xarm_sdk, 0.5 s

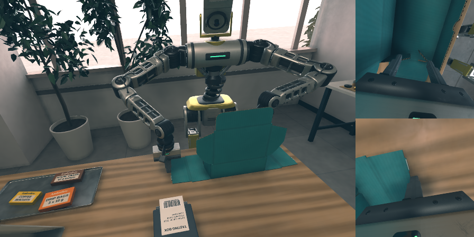R 417 -272 12, 0 0 -100, 10 -100 0, 0. L 372 109 82, 3 -18 -98, -100 -9 -1, 66. Base. Camera 1007 -224 584, -88 1 -48, 4 100 -6
right.set_servo_cartesian([417.2, -272.2, 12.0, 179.9, 0.0, 5.7])
right.set_gripper_position(0)
left.set_servo_cartesian([372.2, 108.9, 82.4, -179.3, -10.5, -84.8])
left.set_gripper_position(511)
base.move(0.0, 0.0, 0.0)

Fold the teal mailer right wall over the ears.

right.set_servo_cartesian([416.9, -262.3, 37.1, 179.9, 0.0, 5.7])
left.set_servo_cartesian([372.1, 110.7, 72.5, -179.5, -10.0, -84.7])
left.set_gripper_position(515)
base.move(-0.1, 0.0, 0.0)
